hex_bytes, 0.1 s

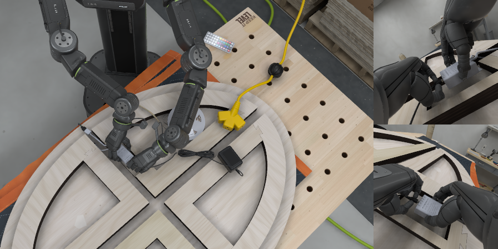R -127 1570 536, 24 94 -23, -68 -1 -73, 35, tips 13 14 104, 20 62 105, 5 62 105, -9 36 47, -18 35 42. L -94 1582 497, -47 87 -11, 64 43 63, 2, tips 16 -26 91, 16 -43 91, 6 -38 52, -8 -36 47, -18 -35 43. Camera 1643, 6 92 38, 100 -6 0

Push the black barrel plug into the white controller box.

800800800800800800C1C7EF8027FF8008008008008008008008008008008008008008008007F080582BFFF800800800800800800800800800800800800800800800
